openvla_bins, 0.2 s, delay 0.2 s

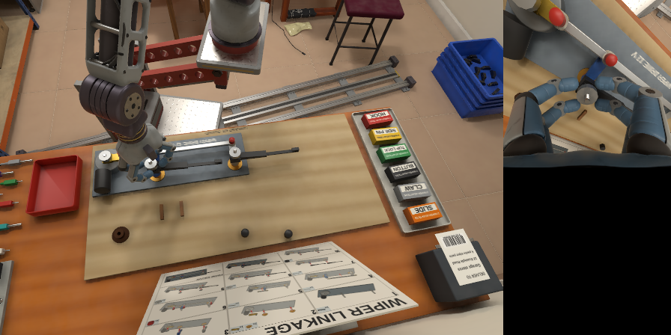R -249 -4 702, -5 45 89, 68 -64 36, 21, tips 18 -18 130, 18 18 130, -18 18 130, -18 -18 130. Base. Camera 1508, 5 -45 -89

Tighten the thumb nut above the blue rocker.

128 128 128 128 128 128 35 128 130 128 128 125 128 128 126 128 128 131 128 128 128 128
